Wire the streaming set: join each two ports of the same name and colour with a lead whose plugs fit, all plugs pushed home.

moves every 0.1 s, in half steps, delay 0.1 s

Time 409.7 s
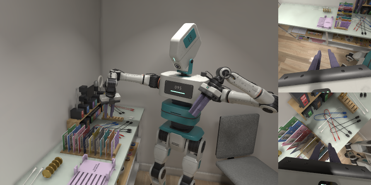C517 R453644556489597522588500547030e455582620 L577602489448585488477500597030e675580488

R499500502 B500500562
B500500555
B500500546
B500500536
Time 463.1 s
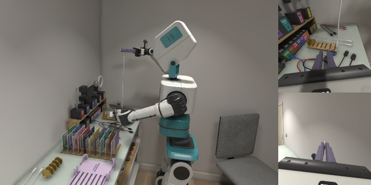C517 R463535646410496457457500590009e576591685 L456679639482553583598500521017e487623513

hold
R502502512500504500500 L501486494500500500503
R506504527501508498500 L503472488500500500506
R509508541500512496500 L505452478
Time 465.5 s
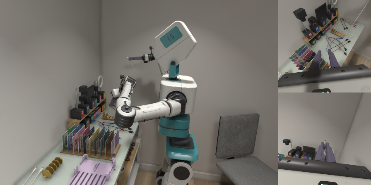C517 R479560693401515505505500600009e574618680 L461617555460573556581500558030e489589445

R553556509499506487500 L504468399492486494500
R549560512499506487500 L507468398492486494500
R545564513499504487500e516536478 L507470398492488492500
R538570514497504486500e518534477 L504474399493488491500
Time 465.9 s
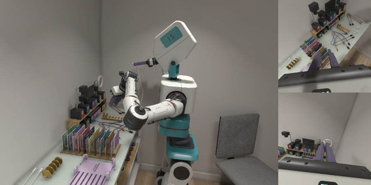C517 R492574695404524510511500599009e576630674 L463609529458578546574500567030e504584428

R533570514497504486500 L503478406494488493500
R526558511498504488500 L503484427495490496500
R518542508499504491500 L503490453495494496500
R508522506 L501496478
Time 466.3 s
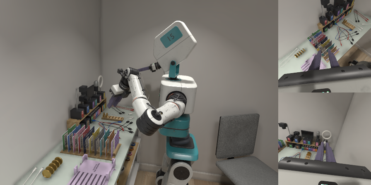C517 R498586698406532512513500599009e578635670 L463605512457581541569500572030e514584421

hold
hold
hold
L500500500
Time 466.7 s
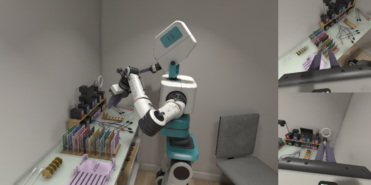C517 R499589699407534513514500599009e579636669 L464604510458582539568500573030e515584421

hold
hold
hold
hold
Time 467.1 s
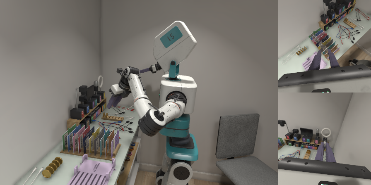C517 R499589699407534513514500599009e579636669 L464604510458582539568500573030e515584421

hold
hold
hold
hold
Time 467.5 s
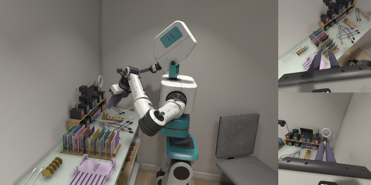C517 R499589698407534513514500599009e579636669 L464604510458582539568500573030e515584421

hold
hold
R484484497499500502500
R463466495500500504500
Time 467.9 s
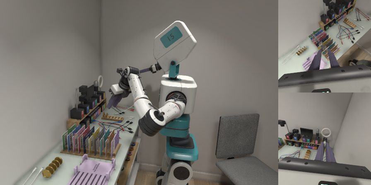C517 R499589698407534513514500599009e579636669 L464604510458582539568500573030e515584421

R439448491501500507500
R422434488502498512500
R418426489502500512500
R418426489502500512500
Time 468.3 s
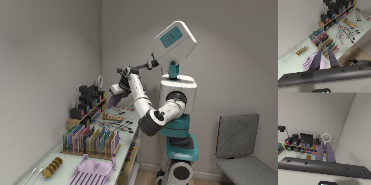C517 R485577696405529513513500599009e576624677 L464604510458582539568500573030e515584421

R417430491502500512500
R419436491501500513500
R423442493502500512500
R424446494502500512500
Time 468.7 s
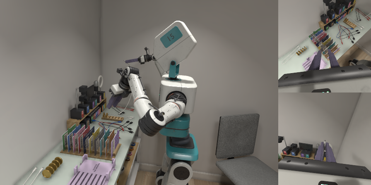C517 R469563695403522513514500599009e574611682 L464604510458582539568500573030e515584421

R424448494502500512500
R424450496502500512500
R434456502501500509500
R446466509501500507500e499412493
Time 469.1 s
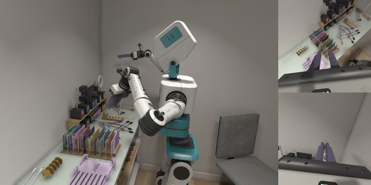C517 R452552693402515513514500599009e576589685 L464604510458582539568500573030e515584421

R459478519e488442493
R469488526500500504500e490460493
R475490528
R477490529
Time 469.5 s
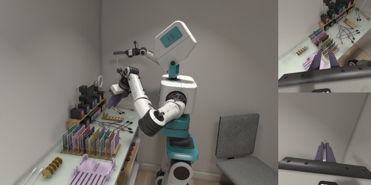C517 R441547698402511514514500599009e575572683 L463604510458582539568500573030e515584421

R477496527
R478500525
R481504524
R484506522499500502500
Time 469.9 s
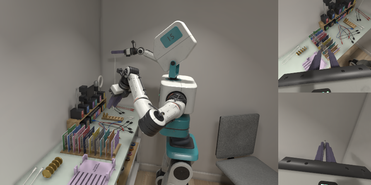C517 R437546703402511514514500599009e572567682 L464604510458582539568500573030e515584421

R486508522
R486508522
R490514518
R496520514501500498500
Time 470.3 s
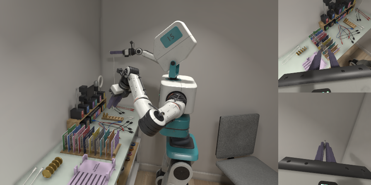C517 R433548709401510513514501599009e568567682 L464604510458582539568500573030e515584421

R516530509500500496500
R537536505499500493500
R559536506499500493500
R574538506499500493500
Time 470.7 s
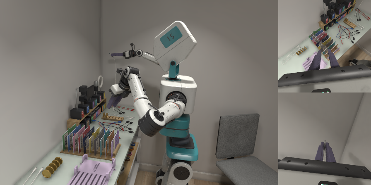C517 R437554710402513514514500599009e571571683 L463604510458582539568500573030e515584421

R579538503499498493500
R579540503499498491500
R579544503499500491500
R581550504498500488500e502596486
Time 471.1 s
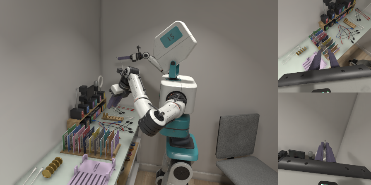C517 R456563711403519513513500599009e576602684 L464604510458582539568500573030e515584421

R583558505498500488500e508580482
R585564504499500487500
R586566502497500486500
R582564501497500486500
